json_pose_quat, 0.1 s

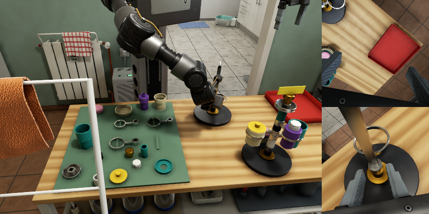R 508 -10 81, -40 64 -66, 84 54 0, 36. L 563 265 393, 0 0 -100, 0 100 0, 110. Base. Camera 1121 -602 647, -71 39 -58, 48 87 0
{"right": {"position": [0.508, -0.010, 0.081], "rotation": [0.363, -0.437, -0.798, -0.200], "gripper": 0.036}, "left": {"position": [0.563, 0.265, 0.393], "rotation": [0.000, 0.000, -1.000, 0.000], "gripper": 0.110}, "base": [0.000, 0.000, 0.000]}

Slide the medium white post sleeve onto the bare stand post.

{"right": {"position": [0.521, -0.048, 0.097], "rotation": [0.354, -0.472, -0.778, -0.216]}, "left": {"position": [0.563, 0.264, 0.393]}}
